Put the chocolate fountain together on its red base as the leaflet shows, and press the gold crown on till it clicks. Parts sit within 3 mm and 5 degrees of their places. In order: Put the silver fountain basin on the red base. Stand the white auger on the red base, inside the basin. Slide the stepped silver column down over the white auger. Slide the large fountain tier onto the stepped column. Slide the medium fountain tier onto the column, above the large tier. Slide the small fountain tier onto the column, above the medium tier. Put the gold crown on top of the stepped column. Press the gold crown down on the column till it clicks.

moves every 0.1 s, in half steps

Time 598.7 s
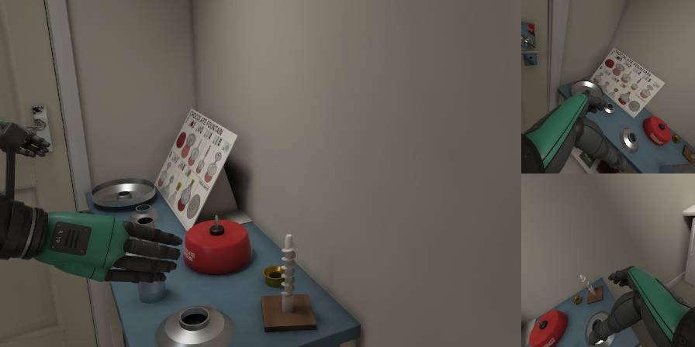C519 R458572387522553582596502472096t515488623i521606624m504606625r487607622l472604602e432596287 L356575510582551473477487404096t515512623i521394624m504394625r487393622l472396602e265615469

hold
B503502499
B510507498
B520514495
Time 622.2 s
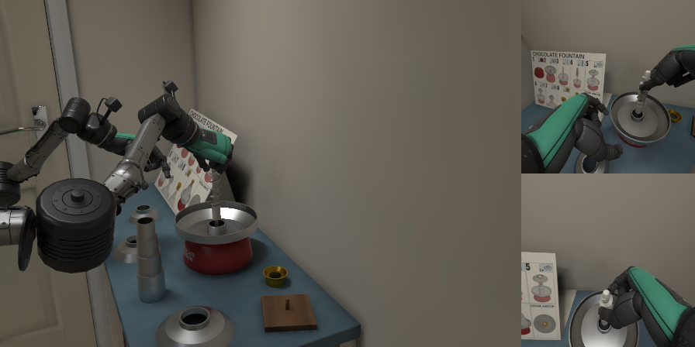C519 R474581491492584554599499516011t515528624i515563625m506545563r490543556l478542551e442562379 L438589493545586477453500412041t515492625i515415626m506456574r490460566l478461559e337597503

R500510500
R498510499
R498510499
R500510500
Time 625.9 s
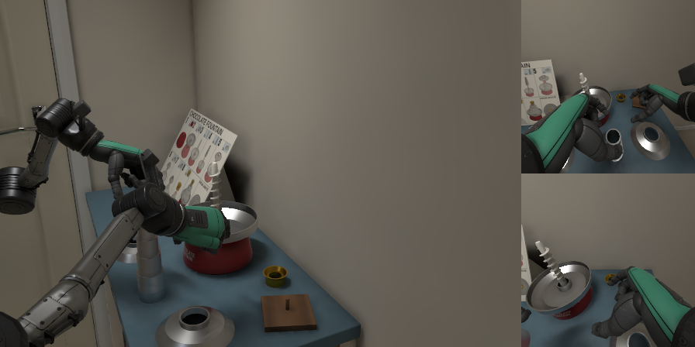C519 R472603442484575564597499524054t515500624i515594626m506544574r490540566l479539559e438574324 L442585454533586461423501436041t515492625i515415626m506456574r490460566l478461559e351597495

R492568414508494503500 L500520493500502500500
R494568418508494503500 L499512502
R494564428506494502500 L500504503
R496560442506496502500
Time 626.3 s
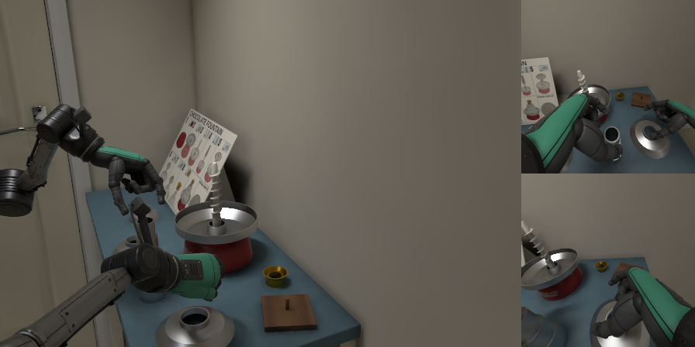C519 R471614428481572567596499528054t515500624i515594626m506544574r490540566l479539559e430571308 L441588453533586461423500436041t515492625i515415626m506456574r490460566l478461559e350599495

R496550462503498502500 L500500500
R498540479502498501500
R498526493
R501514498
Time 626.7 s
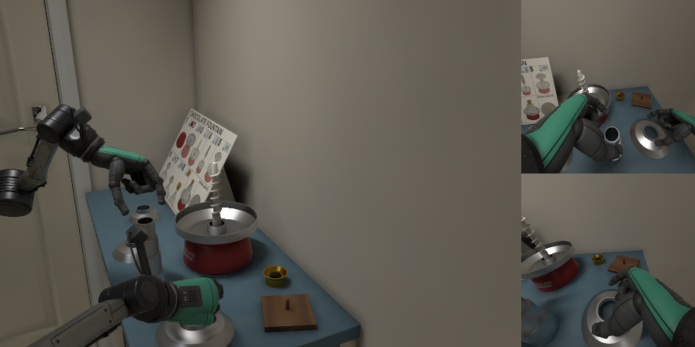C519 R470623423479570568596500529054t515500624i515594626m506544574r490540566l479539559e427571305 L442588453533586461423500436041t515492625i515415626m506456574r490460566l478461559e350599495

hold
R500500500
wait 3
L500512500499500502500t500496500i500504500
L501524498500500503500
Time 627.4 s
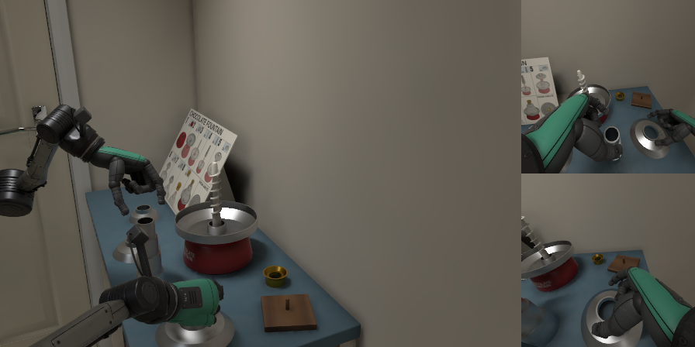C519 R470623423480571568596500529054t515500624i515594626m506544574r490540566l479539559e427571305 L442588453533586461423500436040t515491625i515416626m506456574r490460566l478461559e350599495

L503538500500500503500t500496500i500504500
L503542500500500503500t500497500i500505500
L502542501t500497500i500505500
L500536500t500497500i500505500
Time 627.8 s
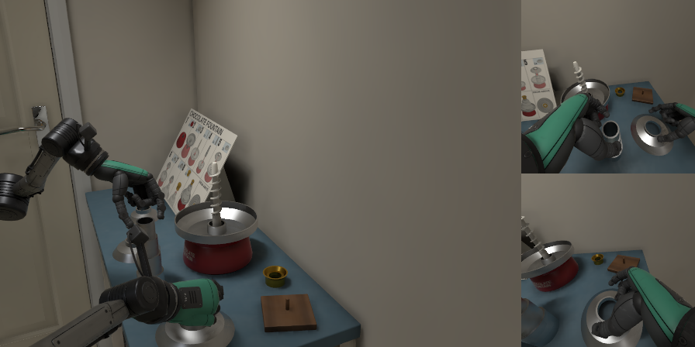C519 R470623423480571568596500529054t515500624i515594626m506544574r490540566l479539559e427571305 L442596453531587461423499436032t515486625i515422626m506456574r490460566l478461559e347601494

L500528500t500496500i500506500
L500518500t500496500i500506500
L500508500t500496500i500506500
Lt500496500i500506500
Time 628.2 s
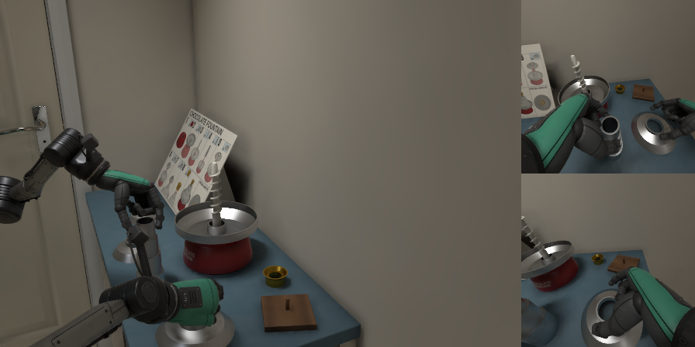C519 R470623423480571568596500529054t515500624i515594626m506544574r490540566l479539559e427571305 L442601453531587461423499436024t515482625i515429626m506456574r490460566l478461559e344603494

Lt500495500i500506500
Lt500495500i500507500
Lt500496499i500505499
Lt501489497i502512496m500500498r500500498l501500498
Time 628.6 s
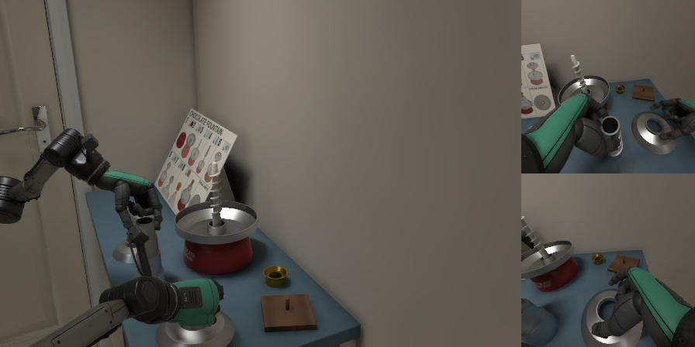C519 R470623423480571568596500529054t515500624i515594626m506544574r490540566l479539559e427571305 L442601453531587461423499436020t515479625i515432626m506456574r490460566l478461559e344603494

Lt501481495i503519493m500500497r500500497
Lt502479495i503520493m500500497r500500497l501500497
Lt502479495m500500497r500500497
L500486500i503519494m500500497r500500497l501500498
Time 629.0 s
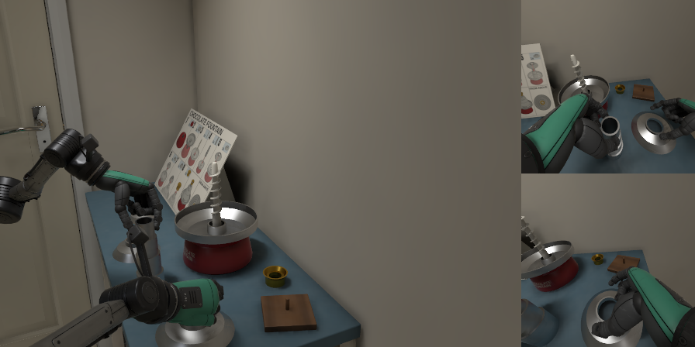C519 R470623423480571568596500529054t515500624i515594626m506544574r490540566l479539559e427571305 L442601453531587461423499436019t515479624i515434625m506456570r490460562l479461556e344603494

L498466499m500500497r500500497l500500498
L499436502m500500497r500500497l500500498e535476506
L500408503500496500500e552462507
L509392512500494500500m500500497r500499498l500499498
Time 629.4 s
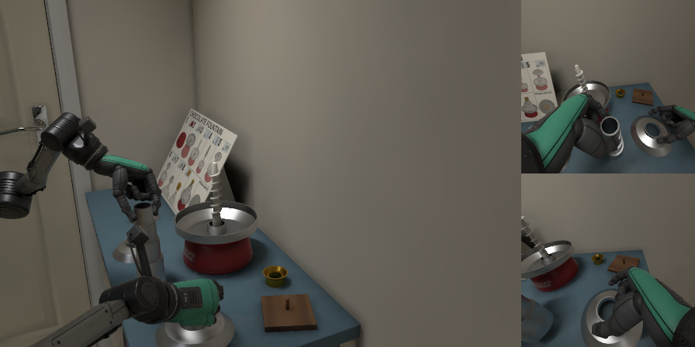C519 R470623423480571568596500529054t515500624i515594626m506544574r490540566l479539559e427572305 L442590454531587461424499436019t515479624i516434625m507456567r490460559l479460554e350599495

L519390524500492500500
L527396538500490500500
L534400545500490500500m500499498r500499499l500499498
L537402550500490500500
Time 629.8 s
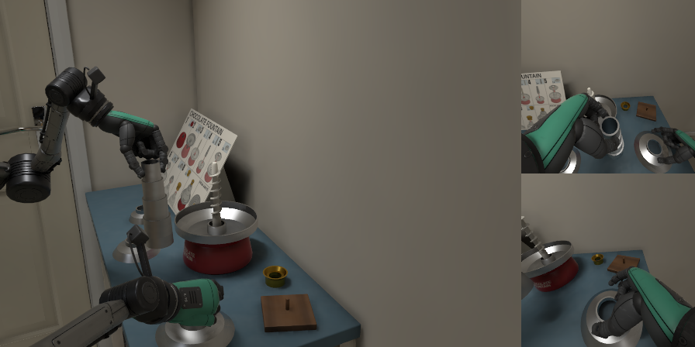C519 R470623423480571568596500529054t515500624i515594626m506544574r490540566l479539559e427571305 L447569460534587463428499431019t515479624i516434625m507456564r490459558l478459552e363588495

L540404553500488500500
L542406557500488500500t503479495r499499499
L544410558501488498500
L546412562501488498500
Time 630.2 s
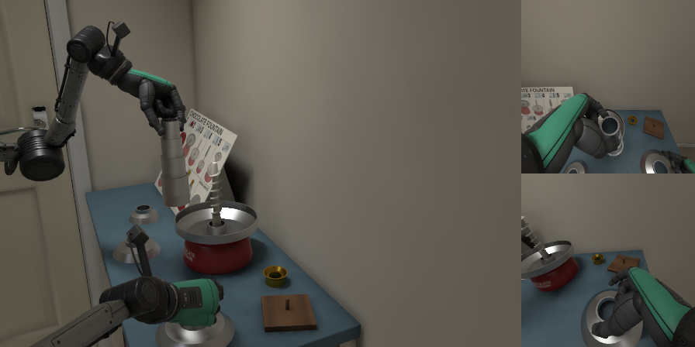C519 R470623423480571568596500529054t515500624i515594626m506544574r490540566l479539559e427571305 L456550472536587465433498426019t515479624i516434625m507455563r490458556l478459551e372573495

L548414563501488498500
L549420564501490498500e520414500
L551428566501490498500e507410508
L549446564501492498500e505422504
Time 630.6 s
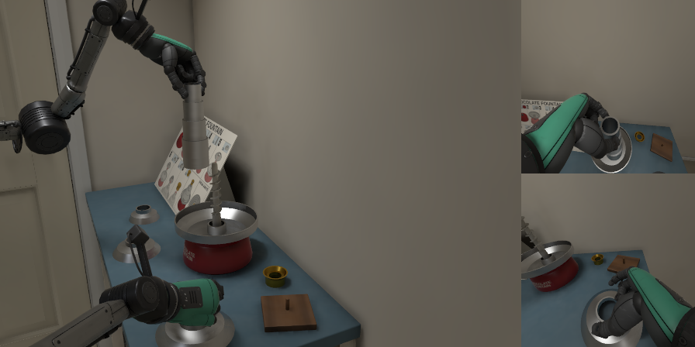C519 R470623423480571568596500529054t515500624i515594626m506544574r490540566l479539559e427571305 L466534484538587468438498421019t515479624i516434625m507455563r490458556l478459551e376556495

L543470560501492498500e505448496
L533496542
L518516523501496498500
L506524509
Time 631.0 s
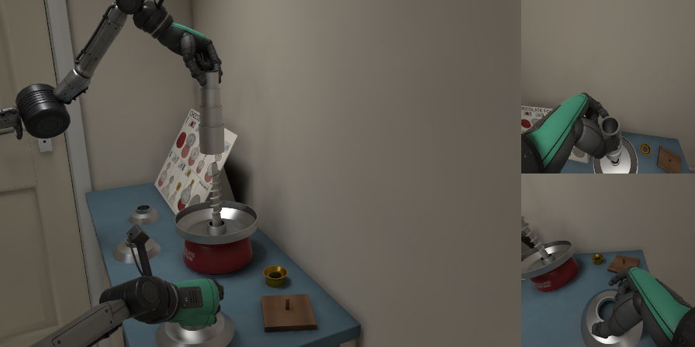C519 R471623423480571568596500529054t515500624i515594626m506544574r490540566l479539559e427571305 L472532493539587470441498419019t515479624i516434625m507455563r490458556l478459551e377549494

L500516503
hold
hold
hold
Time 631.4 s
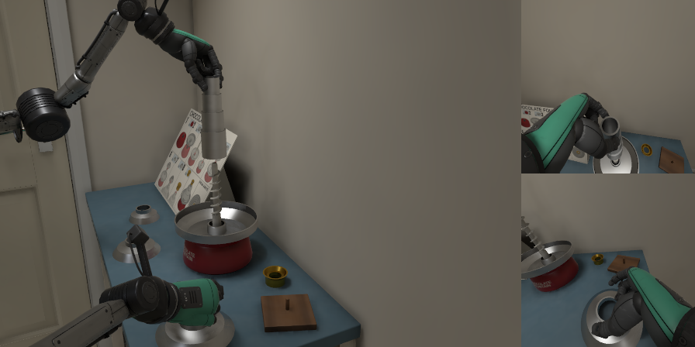C519 R470623423480571568596500529054t515500624i515594626m506544574r490540566l479539559e427572305 L473534494540587470442499419019t515479624i516434625m507455563r490458556l478459551e377551494

hold
hold
L498500499
hold
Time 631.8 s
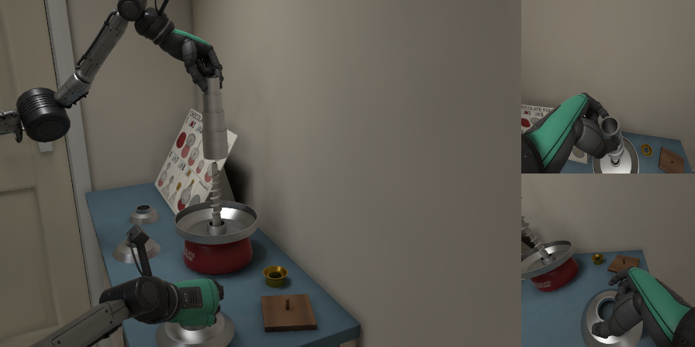C519 R470623423480571568596500529054t515500624i515594626m506544574r490540566l479539559e427572305 L473534494540587470442499419019t515479624i516434625m507455563r490458556l478459551e377551494

hold
hold
L500504500
L499512502499500502500
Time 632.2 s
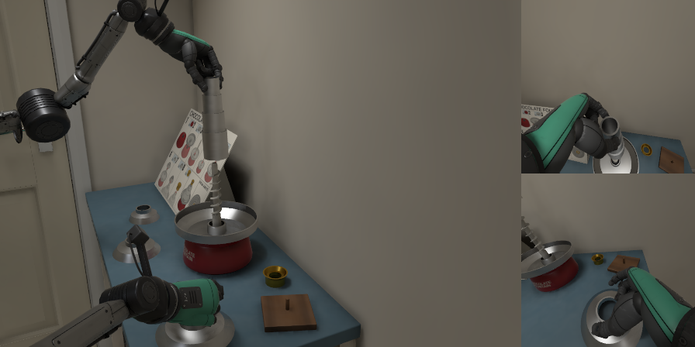C519 R470623423480571568596500529054t515500624i515594626m506544574r490540566l479539559e427572305 L473534494540587470442499419019t515479624i516434625m507455563r490458556l478459551e377551494

L499534502
L499552502497500500500
L500576500
L499590502
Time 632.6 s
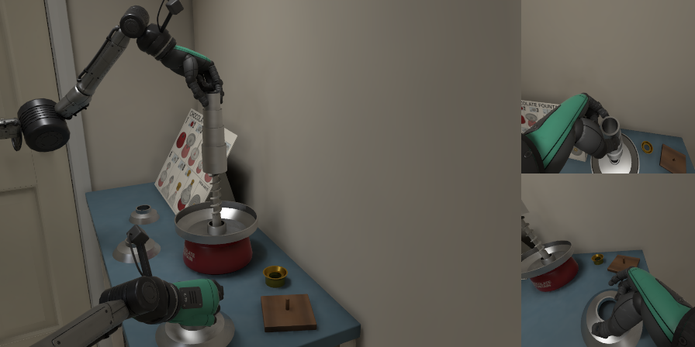C519 R470623423480571568596500529054t515500624i515594626m506544574r490540566l479539559e427572305 L473542494539587469442497419019t515479624i516434625m507455563r490458556l478459551e375559496

L500600500
L499598502e472562511
L498590499e471554508
L498580499e475546506
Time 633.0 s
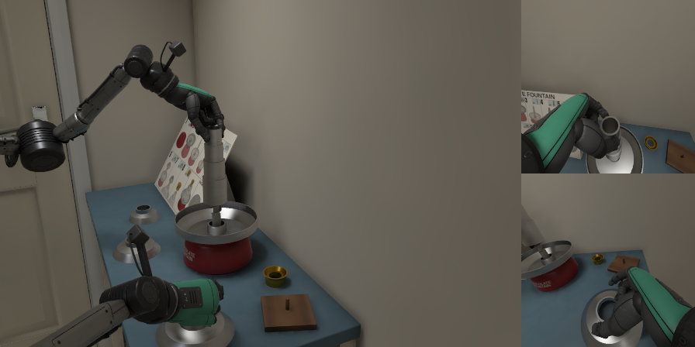C519 R470623423480571568596500529054t515500624i515594626m506544574r490540566l479539559e427571305 L473564494539587469442497419019t515479624i516434625m507455563r490458556l478459551e370572498

L498562499e480536503
L500544500
L500520500
L498508499
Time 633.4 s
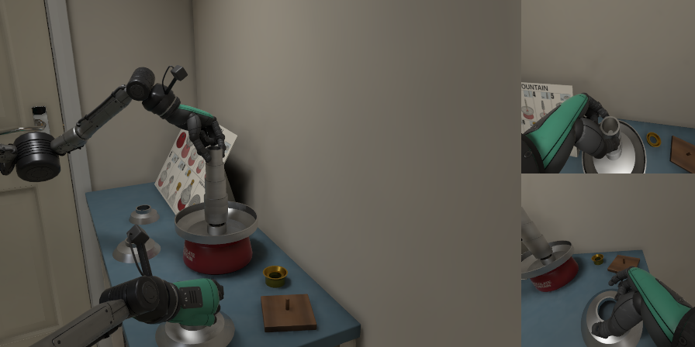C519 R470623423480571568596500529054t515500624i515594626m506544574r490540566l479539559e427571305 L473574494539587469442497419019t515479624i516434625m507455563r490458556l478459551e367577498

hold
hold
L500498500
hold
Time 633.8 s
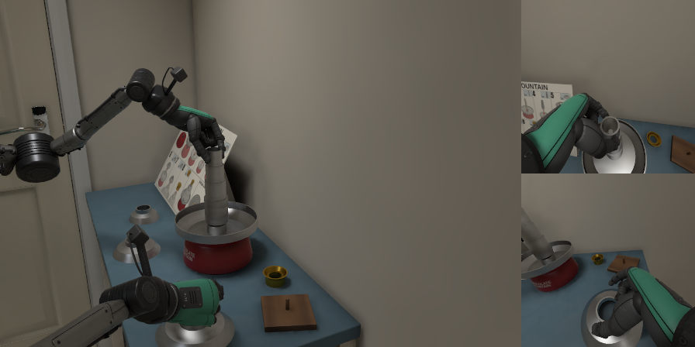C519 R470623423480571568596500529054t515500624i515594626m506544574r490540566l479539559e427572305 L473575494539587469442497419019t515479624i516434625m507455563r490458556l478459551e367577498

hold
L498500499
L497502500
L499506502t504479495r500499499
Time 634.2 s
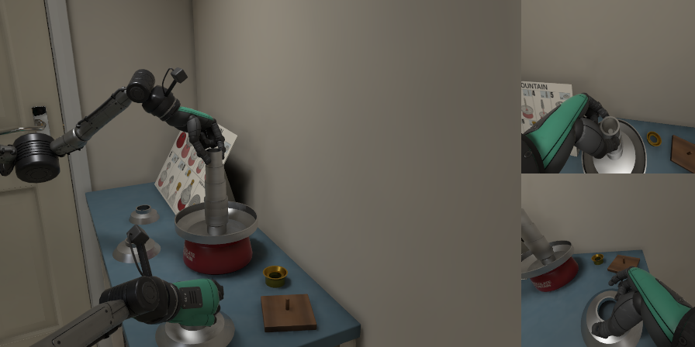C519 R470623423480571568596500529054t515500624i515594626m506544574r490540566l479539559e427572305 L473575494539587469442497419019t515479624i516434625m507455563r490458556l478459551e367578498

L499506502
L500508500
L498508499
L498508499
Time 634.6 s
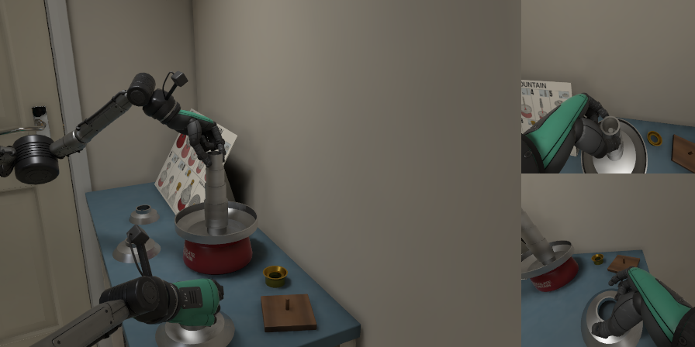C519 R470623423480571568596500529054t515500624i515594626m506544574r490540566l479539559e427572305 L473577494539587469442497419019t517479624i516434625m507455563r490457556l478459551e366579498

L500510500
L500510500
L499510502
L497508500
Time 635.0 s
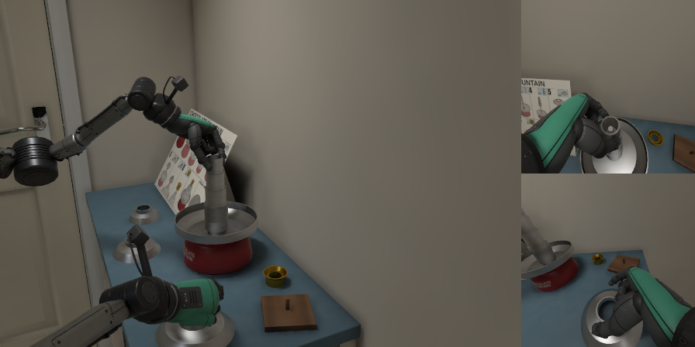C519 R470623423480571568596500529054t515500624i515594626m506544574r490540566l479539559e427572305 L473580494539587469442497419019t517479624i516434625m507455563r490457556l478459551e365580498

L498510499t501479494
L498510499
L500510500
L500508500
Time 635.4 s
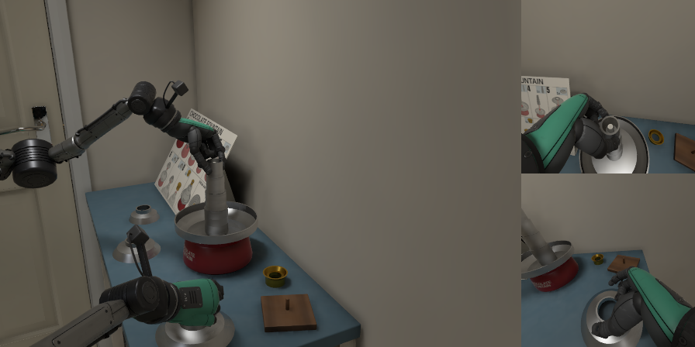C519 R470623423480571568596500529054t515500624i515594626m506544574r490540566l479539559e427572305 L473582494539587469442498419019t516478624i515433625m507455563r490457556l478459551e365581498

hold
hold
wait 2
R500512500t500505500i500497500 L499498502t502475493i503523492
R500524500499500502500 L500498503t501481495i502518494
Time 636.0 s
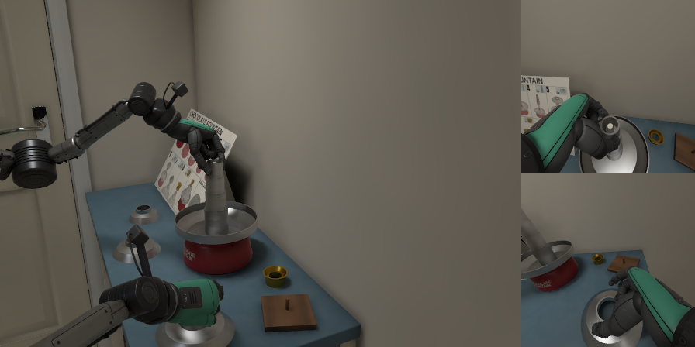C519 R470623423480571568596500529054t515500624i515594626m506544574r490540566l479539559e427572305 L473582494539587469442498419019t516478624i515434625m507455563r490457556l478459551e364581498

R500534500t500505500i500497500 Lt500493499i501506499
R502534501499500502500t500505500i500497500 Lt500501500i501499500
R503528500t500505500i500497500 Lt500501500i501499500
R500518500t500504500i500497500 Lt500502500i500498500
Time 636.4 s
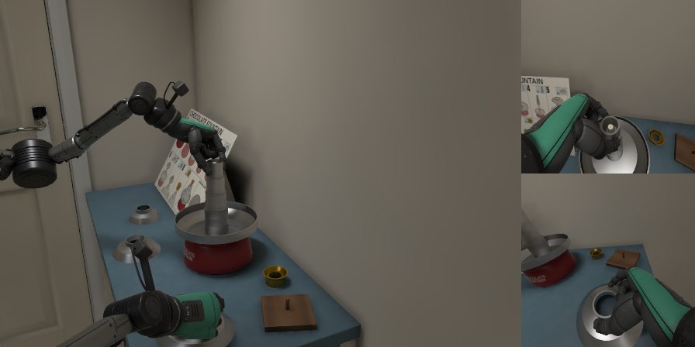C519 R471631423479571567596501529044t515508624i515589626m506544574r490540566l479539559e427575307 L473582494539587469442497419022t516480624i516432625m507455563r490457556l478459551e365581498

R500508500t500504500i500497500 Lt500502500i500498500
R500502500t500504500i500497500 Lt500505500i500493500m500500502r500501501l500501501
Rt500504500i500497500 Lt500509500i500489500m500501506r500501502
Ri500497500 Lt500507500m500500506r500502506l501502505
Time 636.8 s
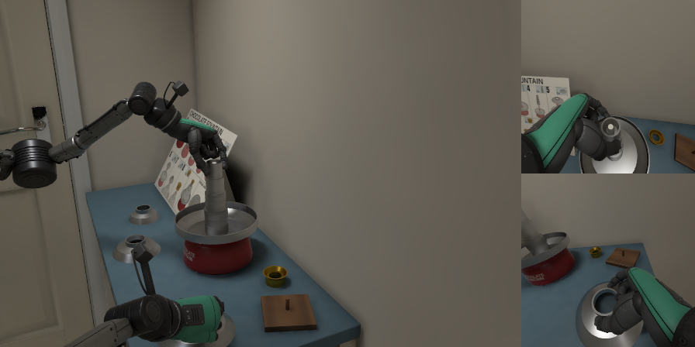C519 R471632423479571567596501529038t515512624i515585626m506544574r490540566l479539559e427575307 L473582494539587469442497419031t515486624i515424626m507456566r490458557l478459551e365581498

Rt500503500i500497500 Lt500502500m500500506r500501504l501501504
Rt500498500i500496500 Lt500498500m500501505
Lm500501504r500500502l500499503
Ri500496500
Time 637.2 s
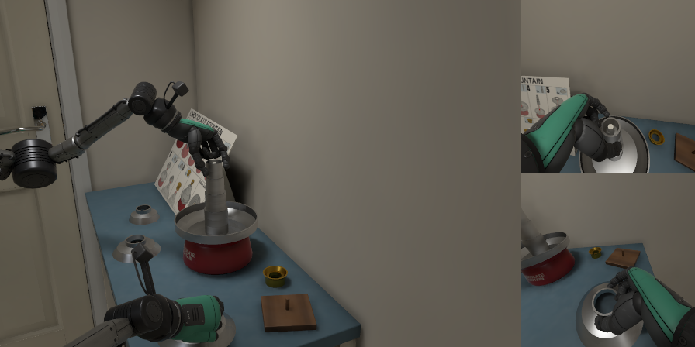C519 R471632423479571567596501529037t515511624i515583626m506544574r490540566l479539559e427575307 L473582494539587469442497419034t516487624i515420625m507457573r490459561l478460556e365581498

Ri500496500 Lr500500502l500500503
Ri500496500 Lm500500501r500500502
Ri500495500 Lr500500502
Rt500505500i500496499 Lr500500502
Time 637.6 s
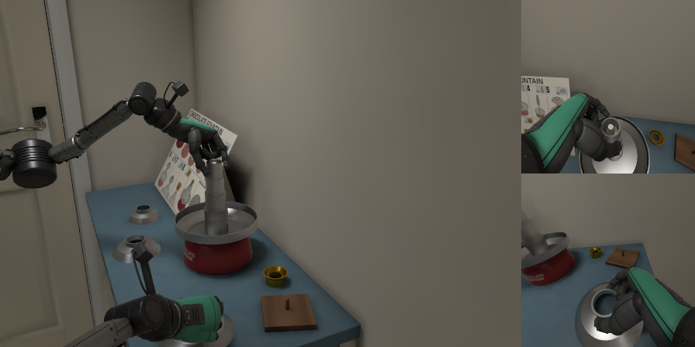C519 R471632423479571567596501529037t515509624i515580626m506544574r490540566l479539559e427575307 L473582494539587469442497419034t516487624i515420625m507457574r490459564l478460559e365581498

Rt501516499i501487498m500500498r500501498l500501498 Ll501501501
Rt502526496i502478495m500500497r500500497l501500497 Lr500500501
Rt502527495i502475495m500500497r500500497l501500497
Rt502528495i502474494m500500497r500500497l501500498
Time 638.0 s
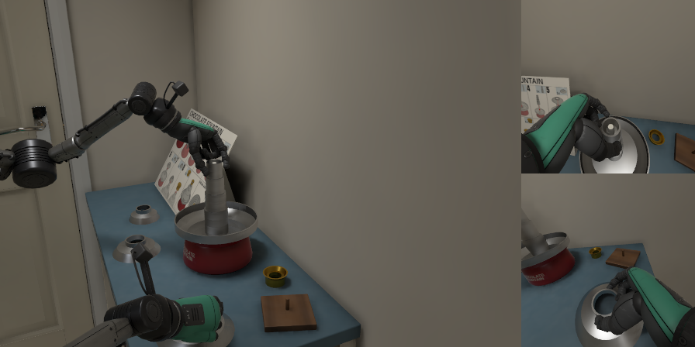C519 R471632423479571567596501529034t515512624i515579625m506544571r490540563l479539557e427575307 L473582494539587469442497419034t516487624i515420625m507457574r490460566l479461560e365581498

R500498500m500500497r500500497l500500498 L498496503t500503500i500497500
R499480502m500500497r500500497l500500498 L487484510t500508500i500491500
R499456504m500500497r500500497l500500498 L476470519t500509500i500491500
R501426516 L462468524
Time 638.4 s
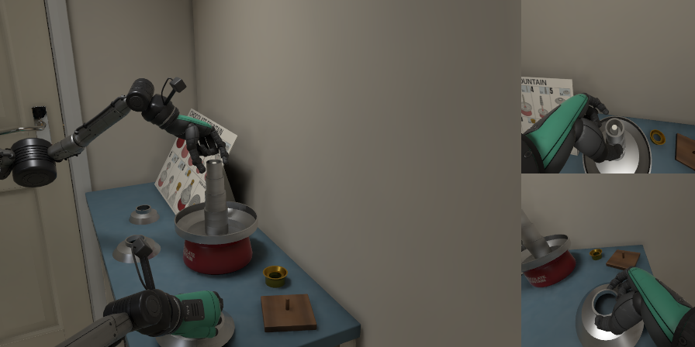C519 R471628423479571567596501529034t515512624i514578625m506544567r491540560l479539554e427574307 L471579496539587469442497419044t515494624i515412626m507457574r490460566l479461560e363581499

R499408524i504474494m500500497r500501498l500501498 L452478524498500499500
R501396536 L436508519498500496500
R502396541 L424538515496500495500e416542529
R502396547m500501498r499501499l500501499 L413564510495500494500
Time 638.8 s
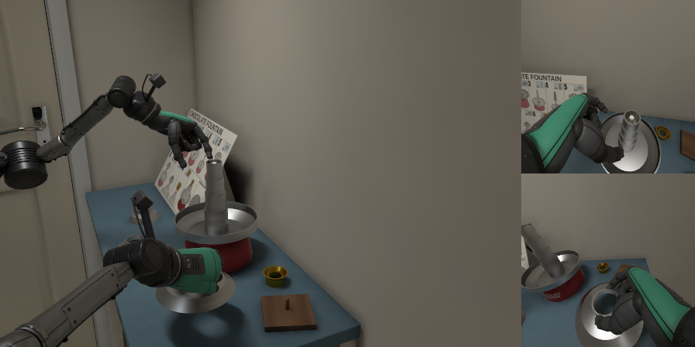C519 R471609429479571567596501529034t515513624i516578625m506544564r491541558l479540552e431570309 L459580500541585468442498419048t516496624i515410625m507457574r490460566l479461560e353585504

R500398550 L410572507494500491500
R502400554 L409580504494500491500
R502404557r500501499l500501499e537486558 L412582504494500491500
R503406562 L415584504493500490500
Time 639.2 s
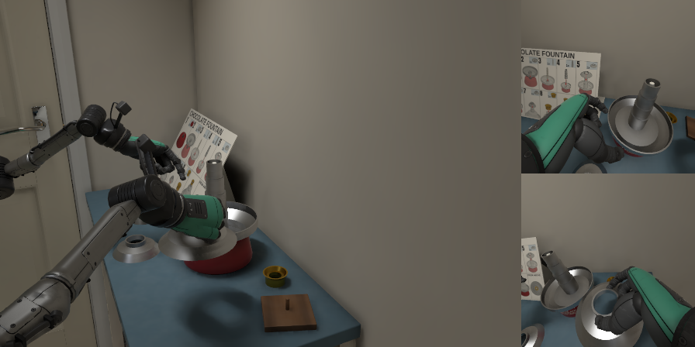C519 R472589440479571567596501529034t515513624i516578625m506545563r490542557l478541551e437569318 L441595501547581466442499418048t516496624i515410625m507457574r490460566l479461560e328595507

R502408567 L418584503493502490500
R503414572 L420586503494502491500
R504418578 L427584500496500492500e386486485
R505426584 L438578499496500495500e409486484
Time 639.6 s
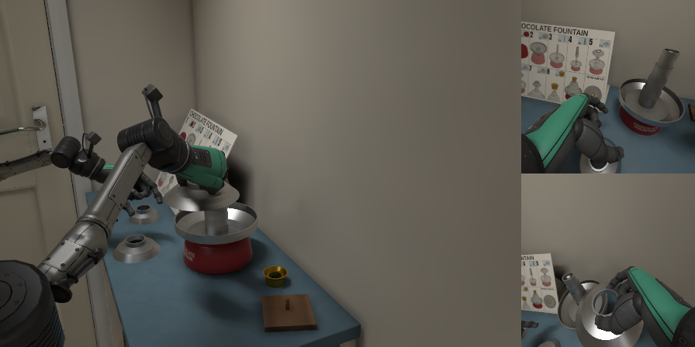C519 R472574452478571567596501529034t515513624i516578625m506545563r490542556l478542551e444565334 L427610502552577463442500419048t516496624i515410625m507457574r490460566l479461560e302595504

R503434590 L453568500495500496500e433490482
R502450597 L472554501497500498500
R505462604 L489538502
R506488602500502497500 L497522500
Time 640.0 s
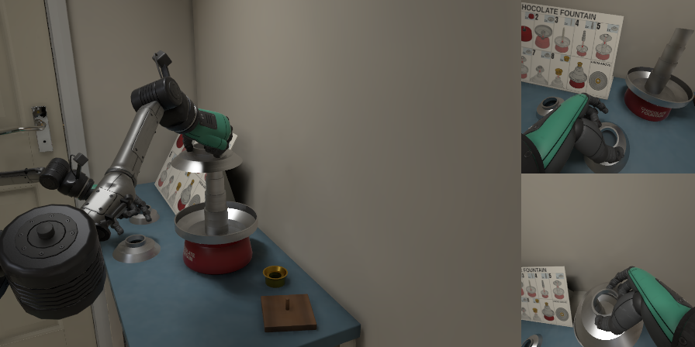C519 R473561473478571567595502530034t515513624i516578625m506545563r490542556l478542551e447560355 L419623502555574462442500419048t516496624i515410625m507457574r490460566l479461560e293594501

R505508596 L500510500
R504530578
R502540557
R503544530
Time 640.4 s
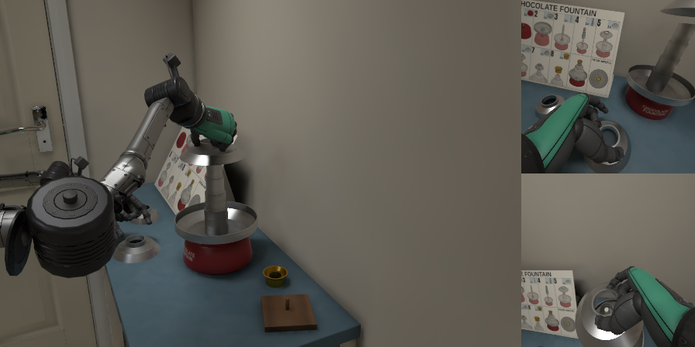C519 R474565490479572567596501529034t515513624i516578625m506545563r490542556l478542551e445559371 L419624502554575462442500419048t516496624i515410625m507457574r490460566l479461560e293595501

R502536511
R503520500
R501508498 L498500499
hold
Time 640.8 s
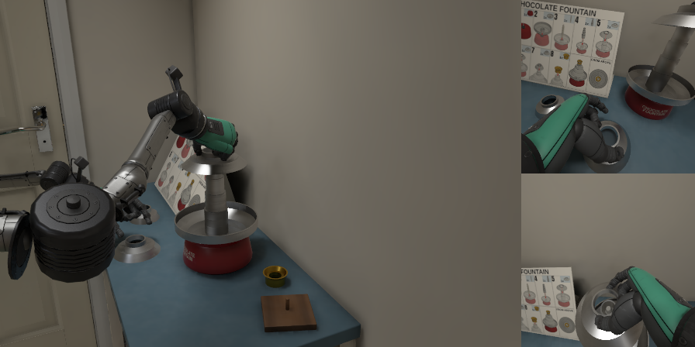C519 R474570491479571567596501529034t515513624i516578625m506545563r490542556l478542551e445561371 L419624502554575462442500419048t516496624i515410625m507457574r490460566l479461560e293595501

hold
hold
R500508497500500503500
R499518494
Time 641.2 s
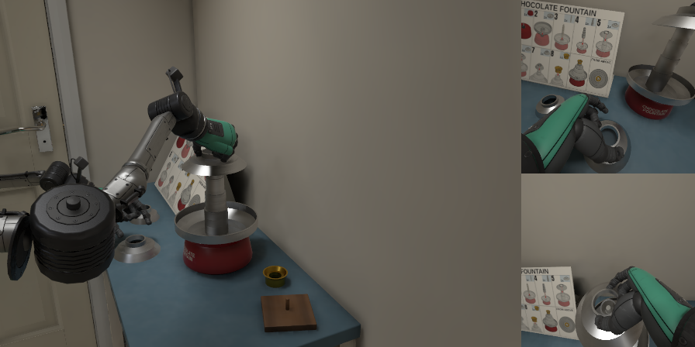C519 R474571491479571567596501529034t515513624i516578625m506545563r490542556l478542551e444561371 L419624502554575462442500419048t516496624i515410625m507457574r490460566l479461560e293595500

R499538494
R500554497
R498570499
R500572500502500501500
